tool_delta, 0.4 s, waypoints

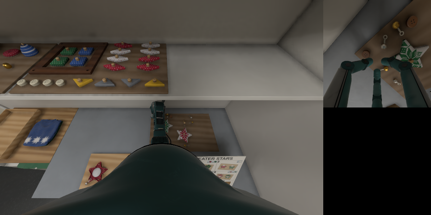R -45 812 472, 0 100 -1, 33 -1 -94, 24, tips 0 -20 152, 18 10 153, -18 10 152. Base. Camera 878, 0 83 56, 100 0 0

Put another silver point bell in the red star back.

R541495514501501512499t500500500i500500500m500500500 B500500500
